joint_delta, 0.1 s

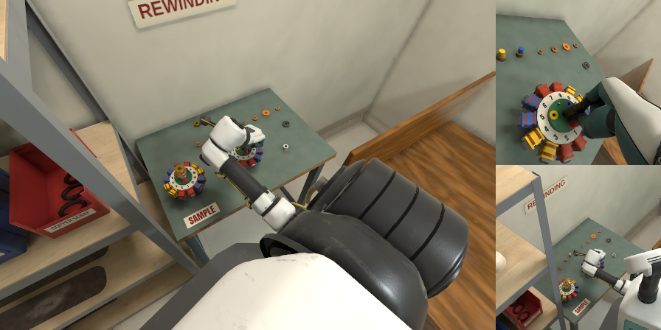R joints 4 13 101 -26 -96 73, 392 -405 908, 1 -3 -100, 20 -98 3, 0, tips 9 56 116, 19 47 121, 6 45 64, -10 42 58, -22 41 52. Torso joints 436. Base. Head -45 55. Camera 38 -56 1528, 40 -40 -82, -71 -71 0

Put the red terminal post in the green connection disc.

R496490484502507500505t506473508i496518505m500499506r500498507l500499504
